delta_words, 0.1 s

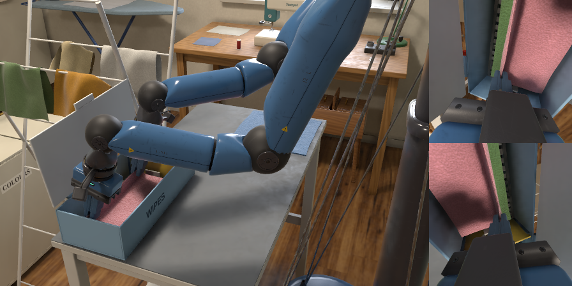R -208 612 982, -27 96 11, -88 -30 36, 5. L -283 611 797, -28 95 11, 88 30 -36, 4. Base. Camera 679, -1 48 88, 100 1 0

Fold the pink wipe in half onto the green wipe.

R left 11 down 10 away 5 tipnear 1 tipright 1 open 11 L left 10 down 11 away 4 tipright 1 open 12 B500500500
